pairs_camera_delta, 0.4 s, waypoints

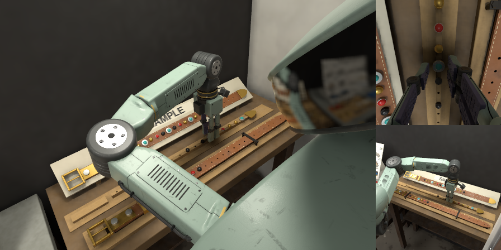R 74 24 866, 9 80 60, 60 44 -67, 31. Base. Camera 576, -8 -79 -60

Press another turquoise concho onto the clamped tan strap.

position x=+1 y=+5 z=+4 rotation rx=+0.1 ry=+0.0 rz=+0.0 grip=-31 | base forward=+0 left=+0 turn_left=+0.0
